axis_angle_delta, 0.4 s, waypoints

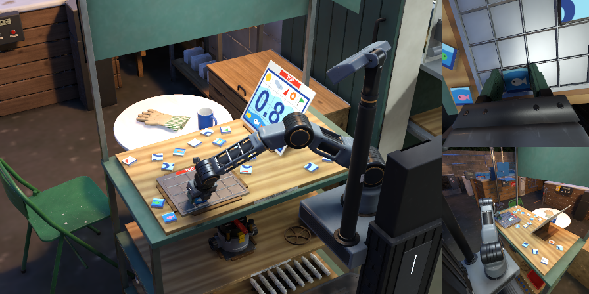R 370 519 54, 45 -1 -89, -1 -100 1, 51. Base. Camera -1133 1214 1419, 73 -38 -57, -47 -88 -1

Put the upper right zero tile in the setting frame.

position: -0.1 -0.1 0.6; gripper: 6.2
base: 0.0 0.0 0.0
